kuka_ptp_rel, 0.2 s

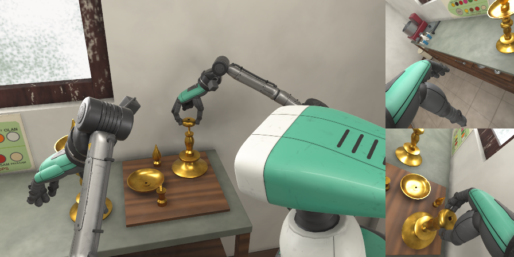R joints 122 87 -81 93 97 -78 -7, 528 -464 996, -1 0 -100, 97 25 -1, 42, tips 16 19 124, 24 75 125, 6 76 125, -10 42 56, -22 42 51. L joints 118 36 -52 100 72 -114 53, 520 133 1137, 0 0 -100, -100 0 0, 96, tips 15 12 123, 21 -106 124, 4 -106 125, -13 -107 122, -28 -104 102. Torso joints 135. Base. Camera 143 514 1568, 31 -81 -50, -94 -35 -1

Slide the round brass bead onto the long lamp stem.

R: PTP_REL {A1 -0.38, A2 0.41, A3 -0.17, A4 0.31, A5 0.04, A6 0.53, A7 -0.17}
R: GRIP(27.8)
